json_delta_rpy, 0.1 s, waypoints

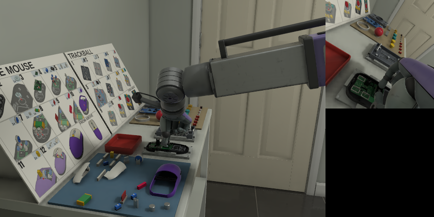R 723 29 25, 13 3 -99, 22 -97 0, 0, tips 18 35 104, 19 60 104, 7 33 70, -8 29 64, -17 31 57. Base. Camera 338 726 371, 48 -83 -29, -87 -50 1

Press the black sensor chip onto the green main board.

{"arm": {"position": {"x": 0.9, "y": 0.7, "z": -5.7}, "rotation": {"roll": 0.4, "pitch": -3.3, "yaw": -0.2}, "thumb": {"thumb_x": 0.1, "thumb_y": 4.1, "thumb_z": -3.2}, "index": {"index_x": 0.8, "index_y": -5.4, "index_z": -2.8}, "middle": {"middle_x": 0.0, "middle_y": 0.1, "middle_z": -0.1}, "ring": {"ring_x": -0.3, "ring_y": -0.7, "ring_z": -0.2}, "little": {"little_x": 0.7, "little_y": -0.8, "little_z": 1.2}}, "base": {"forward": -0.5, "left": 0.4, "turn_left": 0.0}}
